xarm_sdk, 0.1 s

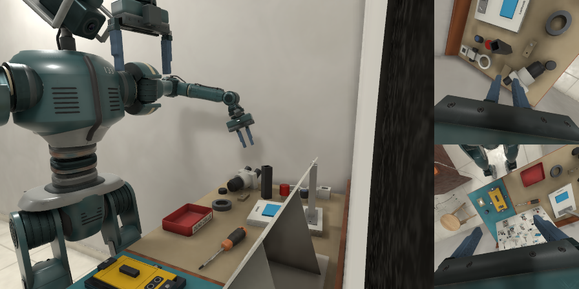R 351 13 482, 0 0 -100, 0 100 0, 110. L 249 600 214, 38 5 -92, -85 -39 -37, 24. Base. Camera 829 -347 418, -61 77 -18, 79 62 -2
right.set_servo_cartesian([350.9, 13.2, 482.2, 180.0, -0.1, 179.9])
right.set_gripper_position(850)
left.set_servo_cartesian([249.4, 599.6, 214.2, -158.2, -6.1, -67.9])
left.set_gripper_position(182)
base.move(0.0, 0.0, 0.0)

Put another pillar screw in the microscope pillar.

right.set_servo_cartesian([351.0, 13.2, 482.5, 180.0, 0.0, 179.9])
left.set_servo_cartesian([226.2, 594.0, 207.7, -160.3, -10.1, -59.1])
